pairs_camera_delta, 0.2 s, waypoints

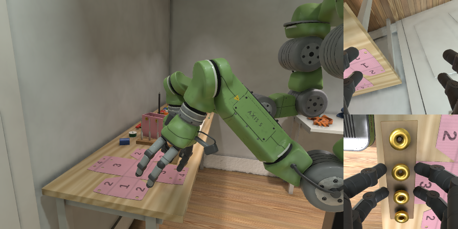R 13 140 825, -2 97 25, -98 -6 18, 34, tips 18 -25 146, 18 25 146, -18 25 146, -18 -25 146. L -24 136 543, -43 84 34, -54 6 -84, 110, tips 18 63 147, 18 -63 147, -18 -63 147, -18 63 147. Base. Camera 487, 2 -97 -25

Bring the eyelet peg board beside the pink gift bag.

R: position x=-33 y=+21 z=-29 rotation rx=-0.1 ry=-0.6 rz=+0.3 grip=-15 thumb thumb_x=+0 thumb_y=+13 thumb_z=-5 index index_x=+0 index_y=-18 index_z=-6 middle middle_x=+0 middle_y=-18 middle_z=-6 ring ring_x=+0 ring_y=+18 ring_z=-6 | L: position x=+4 y=+16 z=+15 rotation rx=+1.5 ry=-2.9 rz=-6.9 grip=-15 thumb thumb_x=+0 thumb_y=-6 thumb_z=+0 index index_x=+0 index_y=+11 index_z=+0 middle middle_x=+0 middle_y=+11 middle_z=+0 ring ring_x=+0 ring_y=-11 ring_z=+0 | base forward=+0 left=+0 turn_left=+0.0
